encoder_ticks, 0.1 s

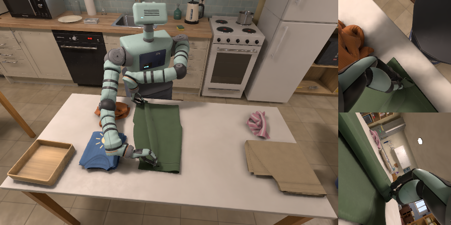R joints 53 36 -1 51 118 -72 -72, 701 -276 850, 52 34 -78, 30 79 54, 0, tips 12 41 101, 19 48 105, 2 46 104. L joints 101 -8 -79 86 120 -115 35, 267 -150 852, 32 63 -71, 32 63 71, 0, tips 12 -30 105, 18 -41 105, 4 -41 105. Torso joints 187. Base. Camera 1108 -432 1610, -62 36 -70, 48 88 2
2649,2453,2031,2624,3387,1233,1227,0,12,41,101,19,48,105,2,46,104,3198,1952,1152,3029,3410,743,2451,0,12,-30,105,18,-41,105,4,-41,105,187,0,0,2048

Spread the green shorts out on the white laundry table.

2648,2453,2032,2623,3387,1233,1226,0,15,54,93,17,36,99,3,44,102,3203,1951,1148,3027,3411,751,2447,0,16,-58,92,15,-27,98,4,-37,102,188,0,0,2048
